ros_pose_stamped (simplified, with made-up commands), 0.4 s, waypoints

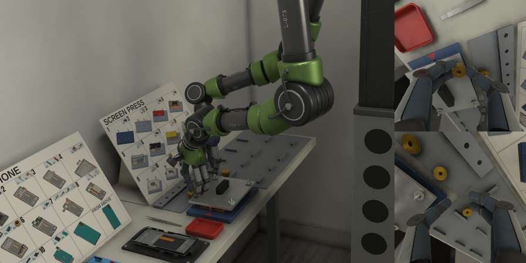R 433 -66 853, 0 0 -100, 77 -64 0, 32, tips 0 -25 145, 12 24 147, -12 24 146. L 394 119 869, 0 0 -100, 90 -43 0, 17, tips 0 17 145, 12 -16 147, -12 -18 146. Base. Camera -354 1346 1599, 47 -80 -36, -87 -48 -8
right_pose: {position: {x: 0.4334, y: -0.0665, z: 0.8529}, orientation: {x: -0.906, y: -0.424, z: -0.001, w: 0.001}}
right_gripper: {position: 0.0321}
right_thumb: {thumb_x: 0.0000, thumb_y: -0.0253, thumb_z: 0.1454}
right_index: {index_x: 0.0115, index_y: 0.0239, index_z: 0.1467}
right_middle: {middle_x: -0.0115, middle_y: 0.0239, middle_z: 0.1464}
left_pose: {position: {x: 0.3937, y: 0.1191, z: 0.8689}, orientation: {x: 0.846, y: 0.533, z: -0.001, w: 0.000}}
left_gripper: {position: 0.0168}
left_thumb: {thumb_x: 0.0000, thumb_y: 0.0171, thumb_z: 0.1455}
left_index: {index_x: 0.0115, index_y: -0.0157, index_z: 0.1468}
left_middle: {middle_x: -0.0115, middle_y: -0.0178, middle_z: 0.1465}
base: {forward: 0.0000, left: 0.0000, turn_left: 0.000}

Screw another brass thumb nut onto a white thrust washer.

right_pose: {position: {x: 0.4289, y: -0.0738, z: 0.8465}, orientation: {x: -0.867, y: -0.499, z: -0.001, w: 0.002}}
right_thumb: {thumb_x: 0.0000, thumb_y: -0.0248, thumb_z: 0.1453}
right_index: {index_x: 0.0115, index_y: 0.0238, index_z: 0.1466}
right_middle: {middle_x: -0.0115, middle_y: 0.0240, middle_z: 0.1464}
left_pose: {position: {x: 0.3938, y: 0.1187, z: 0.8683}, orientation: {x: 0.849, y: 0.528, z: 0.000, w: 0.000}}
left_gripper: {position: 0.0022}
left_thumb: {thumb_x: 0.0000, thumb_y: 0.0089, thumb_z: 0.1419}
left_index: {index_x: 0.0115, index_y: -0.0098, index_z: 0.1444}
left_middle: {middle_x: -0.0115, middle_y: -0.0102, middle_z: 0.1440}
base: {forward: 0.0001, left: -0.0001, turn_left: 0.000}
